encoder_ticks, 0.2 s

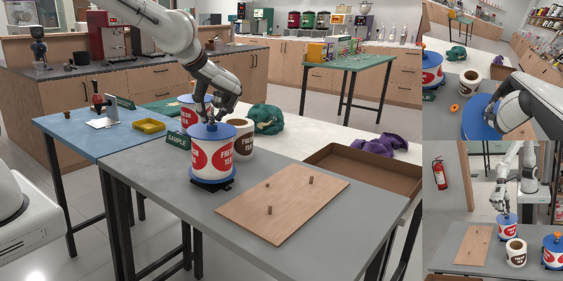R joints 27 4 115 24 32 -30, 613 -172 219, 10 24 -96, 92 -40 0, 10, tips 22 44 176, 23 87 177, 10 64 89, -14 61 79, -31 59 72. Torso joints 571. Camera -44 -753 507, 69 62 -38, 67 -75 0
2353,2095,3355,2321,2408,1703,10,22,44,176,23,87,177,10,64,89,-14,61,79,-31,59,72,571

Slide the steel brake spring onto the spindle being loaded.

2360,2079,3338,2280,2443,1728,25,22,32,177,22,100,178,10,64,92,-14,57,83,-31,58,74,571
